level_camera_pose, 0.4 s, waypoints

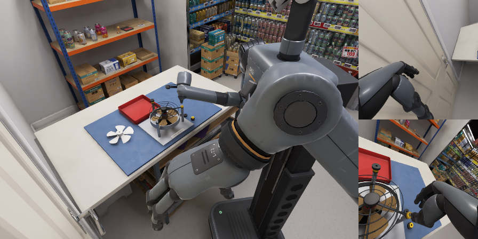R -26 753 1069, -1 100 -1, -3 1 100, 21, tips 17 28 123, 25 66 124, 6 66 124, -13 40 67. L 6 332 187, 0 100 0, 99 0 13, 96, tips 17 13 122, 29 -106 123, 6 -107 125, -18 -107 121. Base. Camera 946, -3 65 76, 100 5 0
R493688517499600499497501600021t500500500i500500500m500500500r500500500 L501583297500600500599500513096t500500500i500500500m500500500r500500500 B500500500

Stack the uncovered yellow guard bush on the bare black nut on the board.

R493690515499600499501501600021t499500500i500499500m500501500 L502583297
